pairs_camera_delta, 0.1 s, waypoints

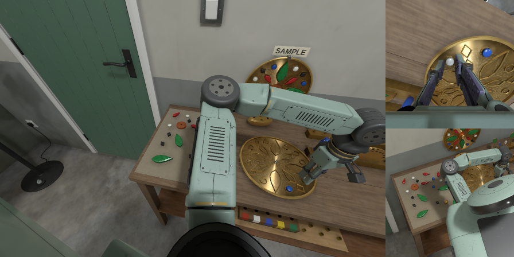R 420 170 520, 0 72 70, -99 10 -10, 24. Base. Camera 1306, 0 -72 -70

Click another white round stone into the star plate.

position x=-10 y=-12 z=+3 rotation rx=-0.1 ry=-0.2 rz=+0.2 | base forward=+0 left=+0 turn_left=+0.0
